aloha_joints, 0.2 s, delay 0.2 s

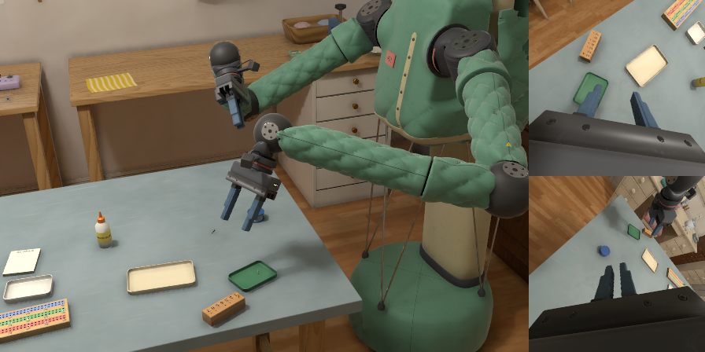R joints 55 20 -44 111 -105 79 -71, 721 120 215, 11 77 -63, 57 47 68, 12. L joints 64 62 -58 107 -130 84 70, 851 453 131, 54 20 -82, 48 -87 10, 52. Torso joints 574. Camera 1212 1592 856, -31 -83 -46, -93 37 -4
[1.114, 1.075, -1.015, 1.867, -2.274, 1.459, 1.225, 0.47, 0.966, 0.347, -0.759, 1.944, -1.837, 1.370, -1.238, 0.11, 0.574]

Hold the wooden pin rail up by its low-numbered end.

[1.042, 1.191, -1.029, 1.829, -2.353, 1.229, 1.038, 0.47, 1.069, 0.292, -0.879, 1.810, -1.863, 1.413, -1.579, 0.11, 0.575]
